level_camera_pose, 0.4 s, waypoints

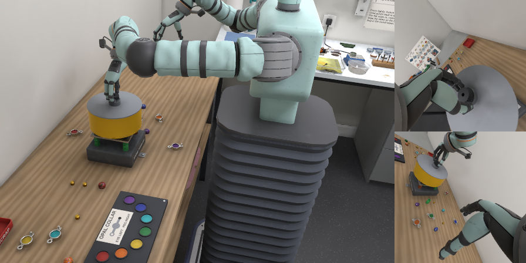R -67 520 1351, 0 100 0, -94 0 -34, 81, tips 13 -10 103, 18 89 104, 3 90 105. L -223 594 1040, 2 99 11, 19 -12 98, 35, tips 12 -15 104, 18 -63 105, 4 -64 105. Base. Camera 822, 4 57 82, 100 -7 0
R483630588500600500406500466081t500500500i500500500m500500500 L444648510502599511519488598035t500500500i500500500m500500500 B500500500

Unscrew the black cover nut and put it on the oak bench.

L444648510502599511519488598022t500493500i500508500m500506500
